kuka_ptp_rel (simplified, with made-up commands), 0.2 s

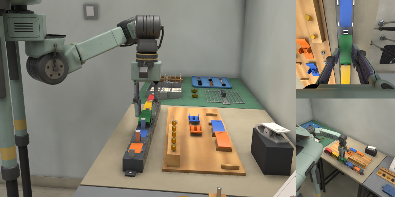R joints -28 107 75 124 67 91 12, 515 -233 74, -1 -1 -100, -93 36 0, 33. Torso joints 579. Base. Camera 287 -1147 350, 24 94 -25, 97 -25 1

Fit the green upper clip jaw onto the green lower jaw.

PTP_REL {A1 -0.03, A2 -0.02, A3 0.00, A4 0.05, A5 0.06, A6 -0.05, A7 -0.02}
GRIP(44.4)
